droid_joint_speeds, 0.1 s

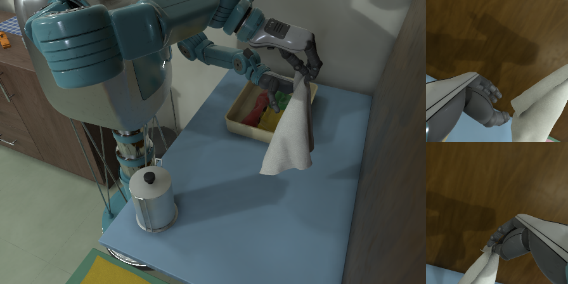R joints 123 47 -108 122 45 -72 114, 551 -168 1223, 45 24 -86, 86 -37 35, 0, tips 12 47 122, 26 47 123, 3 55 126. L joints 21 12 -34 99 24 -26 76, 529 -35 1017, 23 -94 -24, -97 -23 -3, 35, tips 15 -22 124, 21 -71 126, 4 -72 126. Torso joints 376. Base. Camera 519 -775 1582, -19 69 -70, 97 26 0

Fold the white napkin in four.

[-0.02, -0.19, 0.03, -0.04, 0.03, -0.38, 0.28, 1.00, 0.000, 0.000, 0.000, 0.000, 0.000, 0.000, 0.000, 0.000, 0.000, -0.24, -0.37, 0.21, 0.01, -0.48, -0.04, 0.04, 0.66, 0.002, -0.013, 0.001, 0.000, 0.000, 0.000, 0.000, 0.000, 0.000, 0.000, 0.000, 0.000, 0.00]
